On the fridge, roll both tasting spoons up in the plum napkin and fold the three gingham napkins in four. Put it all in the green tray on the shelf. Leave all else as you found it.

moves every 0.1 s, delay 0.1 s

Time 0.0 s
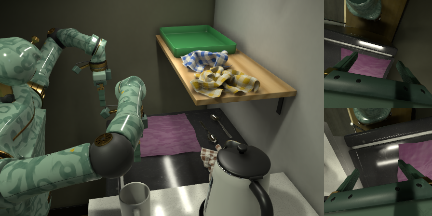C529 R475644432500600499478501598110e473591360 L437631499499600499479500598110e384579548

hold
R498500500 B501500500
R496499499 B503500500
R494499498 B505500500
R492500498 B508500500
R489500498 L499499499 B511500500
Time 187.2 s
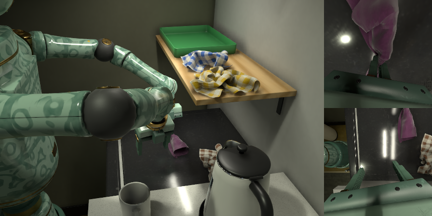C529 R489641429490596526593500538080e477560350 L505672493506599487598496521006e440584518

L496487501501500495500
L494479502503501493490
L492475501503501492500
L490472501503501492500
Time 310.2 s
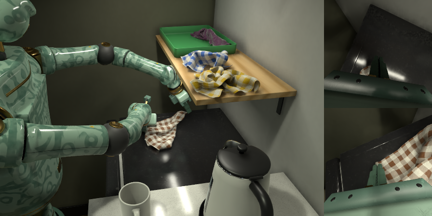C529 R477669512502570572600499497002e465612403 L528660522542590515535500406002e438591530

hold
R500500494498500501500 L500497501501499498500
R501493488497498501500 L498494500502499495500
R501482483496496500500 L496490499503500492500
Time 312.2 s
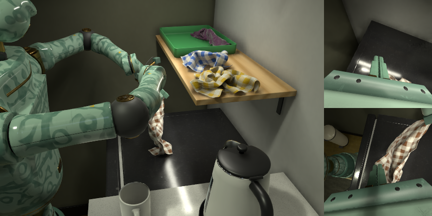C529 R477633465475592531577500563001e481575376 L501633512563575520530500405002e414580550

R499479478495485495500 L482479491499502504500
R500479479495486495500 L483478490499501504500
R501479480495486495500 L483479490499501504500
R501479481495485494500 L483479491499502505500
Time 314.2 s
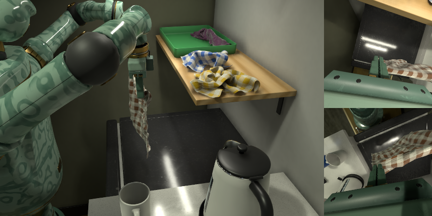C529 R482596435503600500493500600001e469540363 L476595494531595507522500402002e412552544

hold
R500500499500500500500 L500500502500500500500
hold
hold
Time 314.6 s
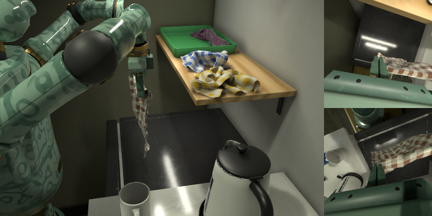C529 R482595435504600500492500600001e469540363 L476594494531595506522499402003e412552544

hold
hold
hold
hold
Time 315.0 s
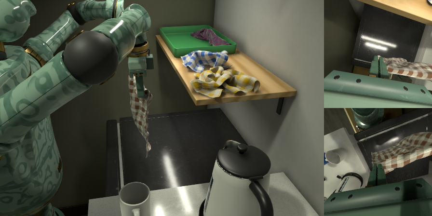C529 R482595435504600501492500600001e469540363 L476594494531595506522499402003e412552544

hold
hold
hold
hold
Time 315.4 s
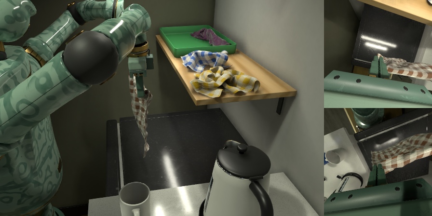C529 R482595435504600501492500600001e469540363 L476594494531595506522499402003e412552544

hold
hold
hold
hold
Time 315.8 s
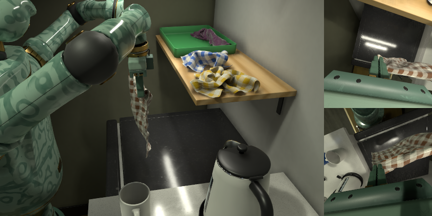C529 R482595435504600501492500600001e469540363 L476594494531595506522499402003e412552544

hold
hold
hold
hold
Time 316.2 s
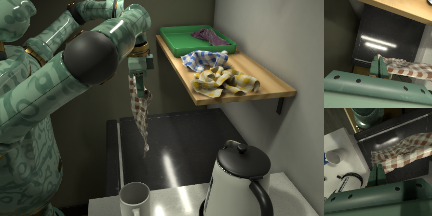C529 R482595435504600501492500600001e469540363 L476594494531595506522499402003e412552544

hold
hold
hold
hold
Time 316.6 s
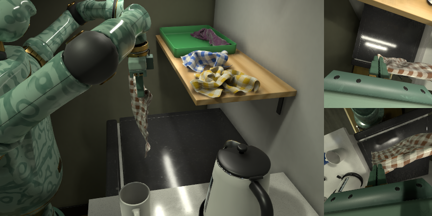C529 R482595435504600501492500600001e469540363 L476594494531595506522499402003e412552544

hold
hold
R495507500499500502500 L494503502
R490514501499500505500 L489507503
R488521503499500506500 L486510505
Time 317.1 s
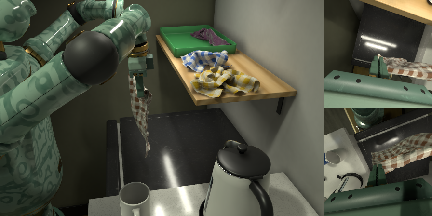C529 R481597435502600500492500600001e470542363 L475595494531595506522499402003e410553545

R489525505499501506500 L487513506
R491527505499501505500 L489515506
R494527505 L493516506501500500500
R500527504 L498516506501500498500
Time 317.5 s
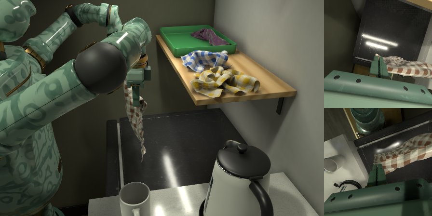C529 R477607438494600500492500600001e473548366 L470600496531595506522499402003e407556548

R505526504499500499500 L504517507502500495500
R513524505500500495500 L512518508503500491500
R519523506500500493500 L518518509504500488500
R523523506500501492500 L521518509504500486500
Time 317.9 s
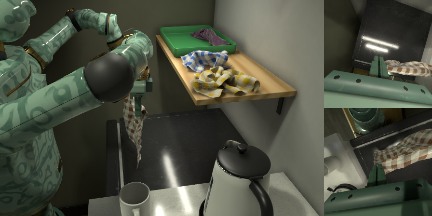C529 R480617440498600500492500600002e475552368 L473608498539592509522500402003e407562550

R524523506500501491500 L521518508504501486500
R523523505500501491500 L521518508503501488500
R522523504500500492500 L520518507503501490500
R522522504500500492500 L520518506503500491500
